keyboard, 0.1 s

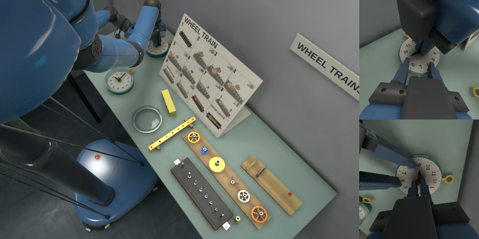R -128 910 941, 0 100 0, 79 0 62, 11. L -179 912 955, 73 67 -15, -20 0 -98, 50. Base. Camera 955, -1 88 47, 100 1 0

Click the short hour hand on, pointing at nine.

R> f1 w1 z19
